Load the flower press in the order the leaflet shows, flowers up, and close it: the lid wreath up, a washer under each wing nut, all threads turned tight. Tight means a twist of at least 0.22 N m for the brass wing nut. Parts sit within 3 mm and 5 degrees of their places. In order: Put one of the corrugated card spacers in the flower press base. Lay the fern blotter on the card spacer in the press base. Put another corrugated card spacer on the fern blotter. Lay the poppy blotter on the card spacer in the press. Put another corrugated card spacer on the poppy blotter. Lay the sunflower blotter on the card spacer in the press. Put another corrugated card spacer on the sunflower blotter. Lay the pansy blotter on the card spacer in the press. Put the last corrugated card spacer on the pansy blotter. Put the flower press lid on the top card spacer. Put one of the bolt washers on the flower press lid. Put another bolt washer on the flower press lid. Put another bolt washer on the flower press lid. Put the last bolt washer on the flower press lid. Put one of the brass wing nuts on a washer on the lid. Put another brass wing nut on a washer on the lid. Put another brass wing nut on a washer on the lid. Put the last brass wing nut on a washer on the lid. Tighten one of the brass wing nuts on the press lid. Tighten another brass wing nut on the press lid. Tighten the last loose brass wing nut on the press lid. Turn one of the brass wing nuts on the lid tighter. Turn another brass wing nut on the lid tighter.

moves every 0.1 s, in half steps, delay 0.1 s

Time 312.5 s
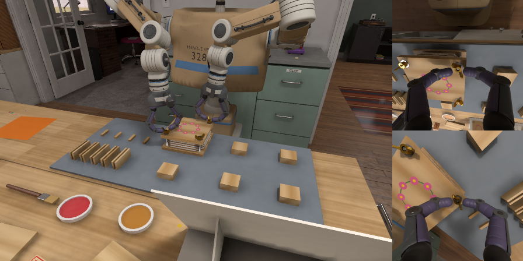C530 R474601424509599490406505466017t500483630i500517631e440503472 L511601444486599496592511462018t500518630i500483630e565508430

R499498504511622488500 L501498502484618497500
R501496502511622488500 L501498502484618497500
R501498502511622488500 L501498502484618497500t500499500e495482510
R501498502513622487500 L501496502484618497500
R501498502513620487500 L501496502482616498500
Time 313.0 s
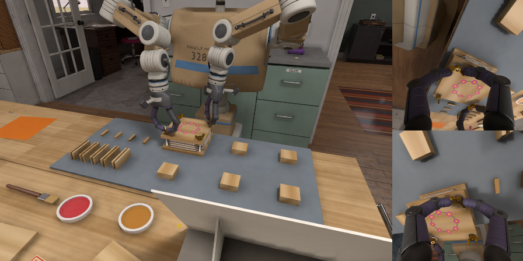C530 R474601425509599490430514570018t500482630i500517631e435510471 L511601444486599497509499400018t500518630i500483630e565503432

R499498503511620488500e494522496 L501498502482616498500
R501498502511620488500 L501498502484616495500
R501498502513622487500e497518497 L503498501484618495500e492482513
R501498502513622487500 L501498502484618497500
R501498502511624488500 L503496501484620497500
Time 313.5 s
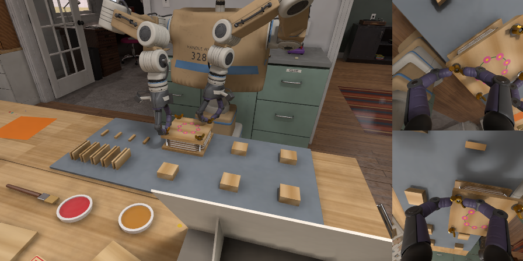C530 R473601424510599490531506595018t500482630i500517631e432516470 L511601444486599497418487444018t500518630i500483631e563499435

R503498503511624488500i500500499e499512498 L503498501484618497500e492484515
R503498501513620487500e504498499 L501498502482616498500
R503496501513622487500e504498499 L501498502482618498500
R503496501511614488500i500499500e506500498 L503498501486610496500
R501498502506570492500 L503496501491568499500
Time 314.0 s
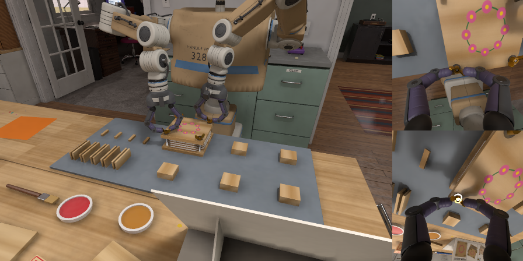C530 R473601425510599490597493523019t500482630i500518631e432518470 L511601444487599497408489538018t500518630i500483631e561494439

R501496502503526497500
L501498502500504500500
Ri500498499 Lt500499499
R501498502
R501498502498492501500 L501498502501492502500
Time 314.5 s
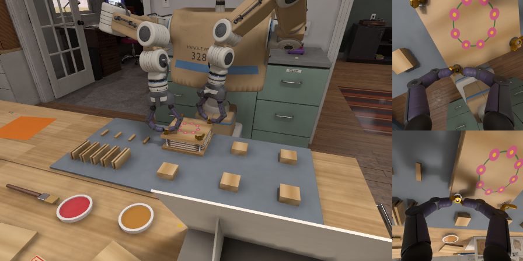C530 R473601425510599490599489491018t500482630i500518631e432518470 L511601444487599498424491565018t500517630i500483631e560493440

R501498502494450506500 L501496502507450502500i500501500
R501496502491406510500e510474503 L503496501513406502500
R501492502489382512500 L503494501516382503500
R501488502487380513500i500501500 L501490502516380503500t500501501
R503484503487378513500 L501486502516378503500e511510488
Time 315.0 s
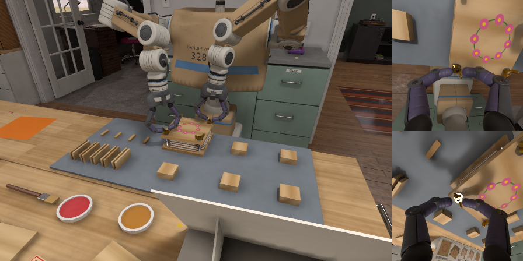C530 R473601424510599490588496546017t500483630i500516630e433514471 L511601444486599498402487513017t500517629i500483631e562495438

R501482502487378513500 L501482502516378503500e510506492
R501482502490378514500 L501482504516378505500e511508490
R501484502490380514500 L501486504516380503500e509512489
R503488501487378513500 L501492502516378503500e505512490
R501494504487378513500 L500496500516378503500
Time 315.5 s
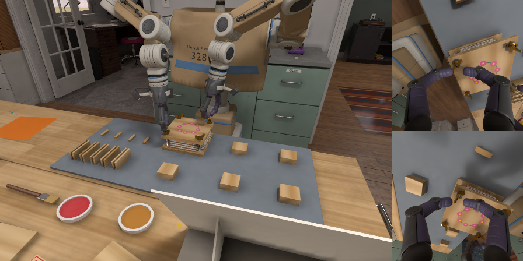C530 R473597424509599490497510599018t500483630i500517630e436505472 L511597444486599497446490417018t500518630i500483631e565497435

R501496502487378513500 L501496502518378504500
R499498503489380512500e509492501 L501496502516380505500
R501498502489378512500e502500499 L501498502516378503500
R501498502487378513500e499504498 L501500502518378502500
R501502502487380513500e501506497 L501504504518380502500
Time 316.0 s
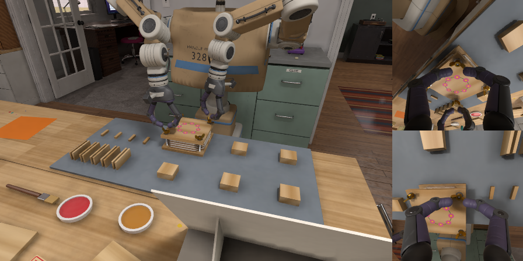C530 R473597424509599490405512529018t500483630i500517630e439501474 L511597444486599497561506421018t500518630i500483631e566502432

R501508502487380513500e501508496 L501508502516378503500
R501512502489378512500e509504495 L501512502516376503500
R501514504491394511500 L501514502514394504500
R501512504497476503500 L501512502503476501500
R501508502506566492500 L501508502491562499500e497496503
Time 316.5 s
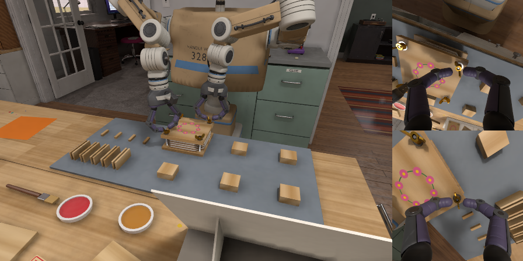C530 R474600425509599490423500436018t500483630i500517630e441501473 L511600444487599497599513509018t500518630i500483631e566508429

R499504503511614488500 L501504502484608497500e498484507
R499500503511620488500 L501500502484618497500
R501498502511620488500 L501498502484618497500
R501496502511622488500 L501496502484618497500e497482510
R500496500511622488500 L501496502484616497500
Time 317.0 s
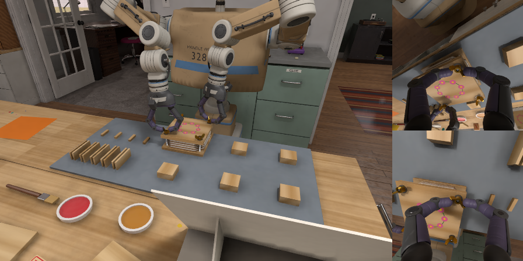C530 R474601425509599490406512532018t500482630i500517630e436507472 L511602444486599497562506421018t500518631i500483631e565506431

R500498500513620487500 L501496502484614497500t500499499
R501498502513620487500 L501498502484614497500
R499498503511620488500 L501498502484616497500i500499500e494482513
R499498503511622488500e497514497 L501498502482618498500
R501498504513618487500i500499500 L501496502482616498500
